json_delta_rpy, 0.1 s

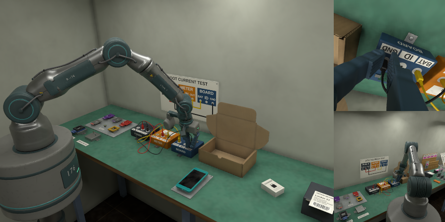R 649 285 919, 7 21 -98, -89 45 4, 10. Base. Camera 710 -890 1606, -13 91 -39, 99 11 -6

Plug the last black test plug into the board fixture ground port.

{"arm": {"position": {"x": -0.3, "y": -0.4, "z": 0.2}, "grip": 0.00}}
